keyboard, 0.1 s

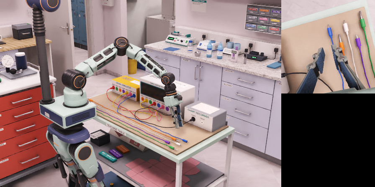R 224 935 1884, 23 94 -23, -72 1 -69, 23. Base. Camera 1036, 0 36 93, 100 0 0

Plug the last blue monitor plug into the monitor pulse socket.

> d7 f11 s13
